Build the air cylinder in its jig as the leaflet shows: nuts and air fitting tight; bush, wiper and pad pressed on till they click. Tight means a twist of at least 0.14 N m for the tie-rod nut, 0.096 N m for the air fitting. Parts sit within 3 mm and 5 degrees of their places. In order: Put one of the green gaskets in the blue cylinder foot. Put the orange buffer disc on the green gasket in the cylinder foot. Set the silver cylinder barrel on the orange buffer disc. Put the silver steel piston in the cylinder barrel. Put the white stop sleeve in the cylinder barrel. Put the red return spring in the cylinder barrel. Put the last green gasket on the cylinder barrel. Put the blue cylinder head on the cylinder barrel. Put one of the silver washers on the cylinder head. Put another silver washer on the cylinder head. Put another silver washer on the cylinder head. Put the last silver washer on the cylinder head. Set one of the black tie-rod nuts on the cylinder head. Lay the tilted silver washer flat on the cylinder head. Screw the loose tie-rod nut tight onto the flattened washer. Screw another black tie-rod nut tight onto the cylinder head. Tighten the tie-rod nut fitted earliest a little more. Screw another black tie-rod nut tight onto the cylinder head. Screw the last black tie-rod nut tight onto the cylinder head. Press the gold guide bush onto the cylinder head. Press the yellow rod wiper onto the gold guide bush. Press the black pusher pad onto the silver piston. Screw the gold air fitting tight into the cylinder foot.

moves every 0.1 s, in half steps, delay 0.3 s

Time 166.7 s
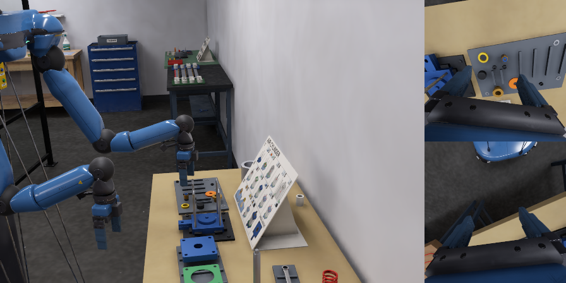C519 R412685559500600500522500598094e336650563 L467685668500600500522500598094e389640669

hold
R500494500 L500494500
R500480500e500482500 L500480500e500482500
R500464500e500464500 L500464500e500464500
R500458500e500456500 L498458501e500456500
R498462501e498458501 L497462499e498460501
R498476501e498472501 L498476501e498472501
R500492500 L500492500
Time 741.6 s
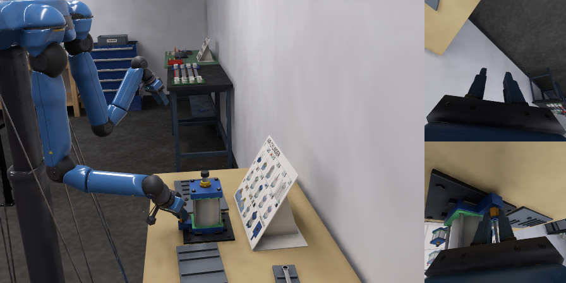C519 R466700620540576550421500562018e364641603 L437631778537586536432500573037e375640720

R498504497501556502500
R498504497501554502500
R496504498501554502500
R495504496501556502500
R495504496501558502500
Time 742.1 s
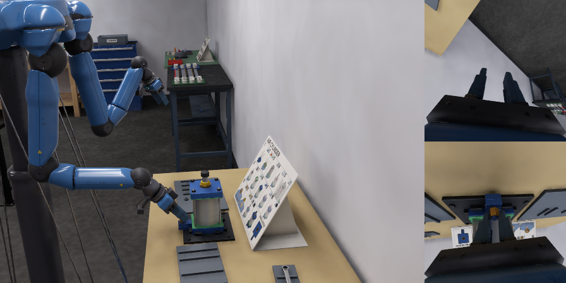C519 R467700619563577514478501598018e352639599 L437631778537586536432500573037e375640720

R495504496501558502500
R495504496501568502500
R492504495500584500500
R492502495502586499500
R492502498502572499500
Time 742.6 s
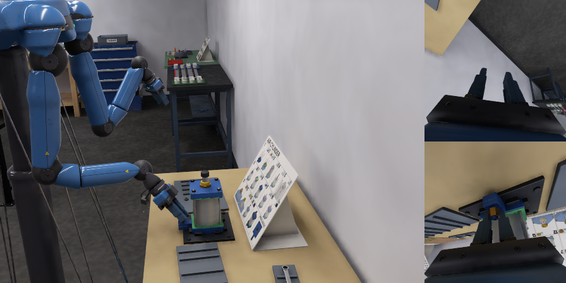C519 R467700617560577479532501595018e361641598 L437631778537586536432499573037e375640720

R494502502501550502514
R495502503503524501507
hold
hold
hold
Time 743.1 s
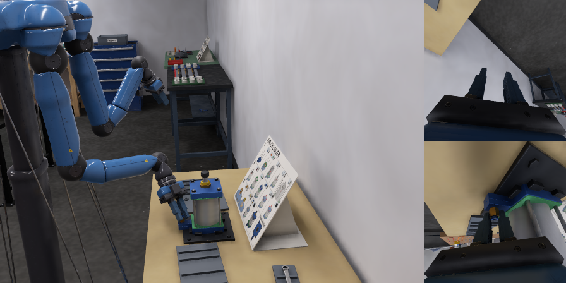C519 R466700616538576447581501559018e376641606 L437631778537586536432499573037e375640720

hold
R502500499500488500500
R503500501500468500500
R504500502500444500500
R503500505500424500500
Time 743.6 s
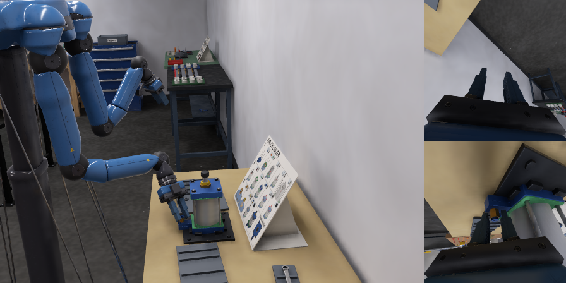C519 R465700616537577448582500558025e375641605 L437631778537586536432500573037e375640720

R502500506500414500500
R502498506502422499500
R502498506502436499500
R502500506499442498500
R500500504499442498500
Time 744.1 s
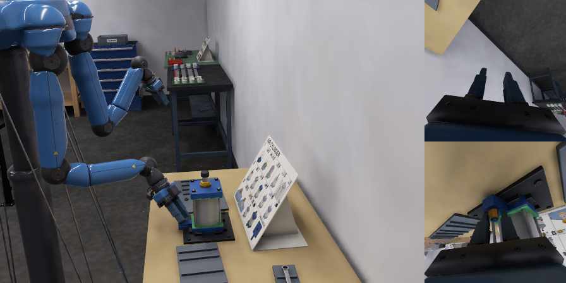C519 R466700617558577475539500592025e361641598 L437631778537586536432500573037e375640720

R500500504500444500500
R500498504500446500500
R499498506500444500500
R498500504500442500500
R497500507502434499500
